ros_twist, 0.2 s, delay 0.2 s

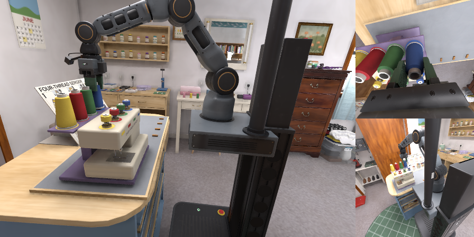R 561 108 287, 0 0 -100, 6 -100 0, 38. Base. Camera 179 744 406, 8 -94 -33, -99 -10 5

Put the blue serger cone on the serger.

twist: {linear: {x: 0.002, y: -0.003, z: -0.011}, angular: {x: 0.00, y: 0.00, z: 0.00}}
gripper: {position: 0.027}
cmd_vel: {linear: {x: 0.000, y: 0.000}, angular: {z: 0.00}}
